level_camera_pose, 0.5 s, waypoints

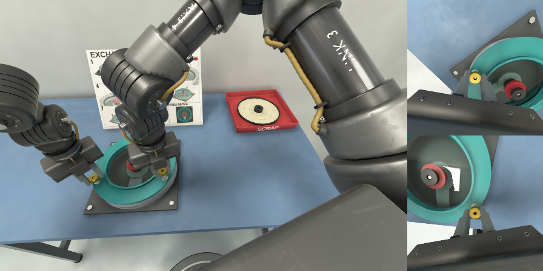R -116 427 250, 0 100 0, 91 0 41, 23. L -315 445 239, 0 100 0, 71 0 70, 24. Base. Camera 527, 0 74 67, 100 0 0
R471607312500600500591500541023 L421611310500600500571500570024 B500500500

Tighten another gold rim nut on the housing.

R471611313500600500591500541000 L421611310500600500570500571039
